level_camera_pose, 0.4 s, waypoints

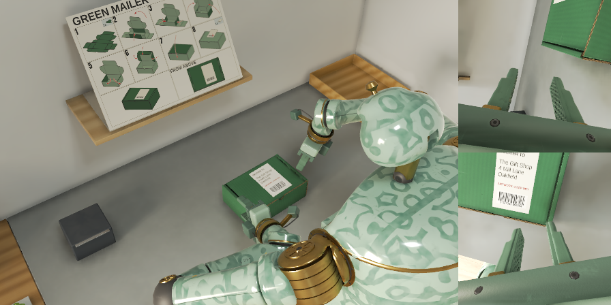R 197 1053 1026, -23 97 11, 47 1 88, 32. L 22 1077 875, -44 33 84, 19 94 -27, 45. Base. Camera 1982, -1 70 71, 100 2 0
R549763506477597511547501588032 L505769469456533584519594473045 B500500500

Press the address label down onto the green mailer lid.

R563762510477597511547501588032
